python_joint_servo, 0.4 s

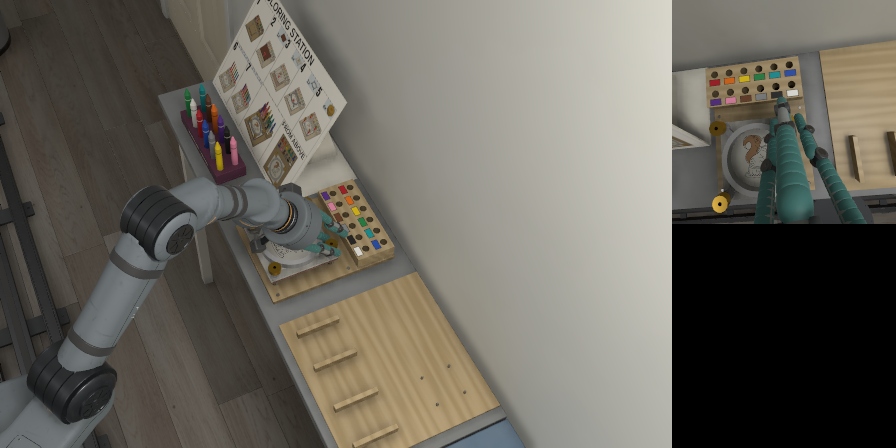R joints -36 11 41 94 -47 17 22, 726 288 935, 58 8 -81, 52 -81 29, 32. Torso joints 739. Base. Camera 287 -559 2295, 27 52 -81, 91 -41 4
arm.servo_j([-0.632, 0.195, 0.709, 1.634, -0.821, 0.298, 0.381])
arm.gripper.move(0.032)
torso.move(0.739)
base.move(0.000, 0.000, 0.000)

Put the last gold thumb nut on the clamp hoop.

arm.servo_j([-0.659, 0.233, 0.728, 1.636, -0.862, 0.274, 0.426])
arm.gripper.move(0.023)
